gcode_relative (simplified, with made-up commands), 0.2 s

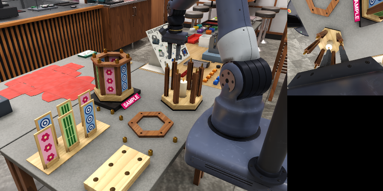R 423 -287 249, 0 0 -100, 100 3 0, 28. Base. Camera -20 666 628, 47 -73 -49, -84 -54 -1

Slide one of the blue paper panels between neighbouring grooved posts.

G91 G1 X16.5 Y43.5 Z-5.6
